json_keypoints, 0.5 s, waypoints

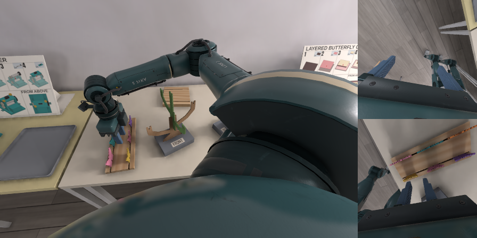R 445 -166 127, 0 1 -100, 64 -77 -1, 30. L 368 475 393, 0 0 -100, 0 -100 0, 110. Base. Head -51 47. Camera 80 -62 558, 43 -53 -73, -77 -63 0
{"right": {"points": [445.2, -167.6, 247.0, 429.4, -147.4, 127.2, 461.4, -185.5, 126.9]}, "left": {"points": [367.8, 474.6, 513.2, 367.9, 409.7, 393.1, 367.8, 539.7, 393.3]}, "base": [0.0, 0.0, 0.000], "head": [-0.884, 0.820]}

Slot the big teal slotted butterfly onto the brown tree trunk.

{"right": {"points": [445.6, -167.4, 247.2, 429.7, -147.3, 127.4, 461.6, -185.4, 127.1]}, "left": {"points": [367.9, 475.0, 512.9, 368.1, 410.0, 392.9, 367.9, 540.0, 392.9]}, "base": [38.7, 78.7, -0.165], "head": [-0.882, 0.820]}
